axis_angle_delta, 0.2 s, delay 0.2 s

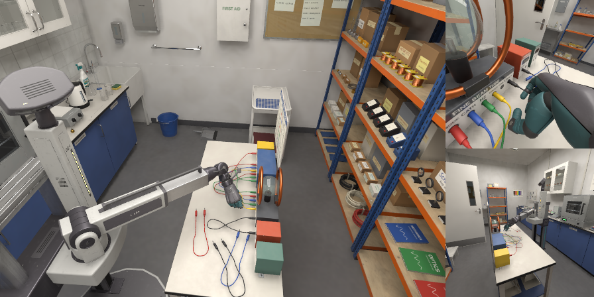R 716 343 65, 46 9 -88, 18 -98 0, 8, tips 18 28 104, 17 67 105, 6 36 87, -9 32 78, -18 33 70. Base. Camera 661 -631 1152, -5 81 -59, 100 6 1

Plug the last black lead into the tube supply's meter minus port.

position: -2.4 -5.4 -0.1; rotation: -0.02 0.02 1.00 27.5; thumb: 0.0 0.0 0.0; index: 0.0 0.1 0.0; middle: 0.0 0.0 0.0; ring: 0.0 0.0 -0.1; little: 0.0 0.0 0.0
base: 0.0 0.0 0.0
